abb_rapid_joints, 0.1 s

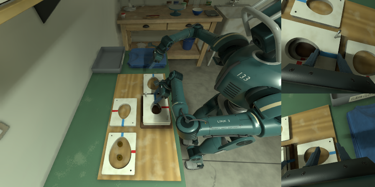R joints 67 75 -66 118 -114 72 44, 482 -339 134, 49 1 -87, 1 -100 -1, 52. L joints 77 3 -91 96 -133 92 94, 454 -77 68, 49 0 -87, 1 -100 0, 58. Torso joints 430. Base. Camera 516 463 749, 4 -64 -76, -100 -2 -4
T_ROB_R: MoveAbsJ [66.9,75.2,-65.9,118.0,-113.9,71.9,43.6], vmax, fine, tool0;
T_ROB_R: g_MoveTo 52.1;
T_ROB_L: MoveAbsJ [76.5,2.6,-90.8,96.4,-133.0,92.1,93.7], vmax, fine, tool0;
T_ROB_L: g_MoveTo 57.9;
Set_torso [430.4];
Set_base [0.0,0.0,0.0];

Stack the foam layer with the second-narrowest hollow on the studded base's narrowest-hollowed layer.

T_ROB_L: MoveAbsJ [76.0,2.7,-91.4,96.1,-133.6,91.5,93.8], vmax, fine, tool0;
T_ROB_L: g_MoveTo 49.0;
Set_base [-0.1,0.1,0.0];
